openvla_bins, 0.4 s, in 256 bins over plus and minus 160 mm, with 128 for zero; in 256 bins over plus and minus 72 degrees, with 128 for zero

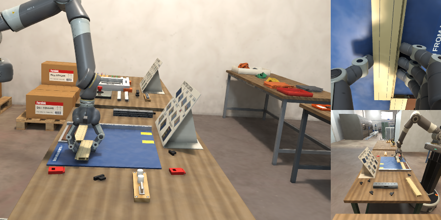R -338 153 1462, -9 98 18, -99 -7 -13, 46, tips 0 -35 175, 30 34 178, 0 34 178, -30 34 178. Base. Camera 541, 9 -97 -23

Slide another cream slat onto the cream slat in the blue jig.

128 128 129 128 128 128 52 128 128 128 128 128 128 128 128 128 128 128 128 128 128 128
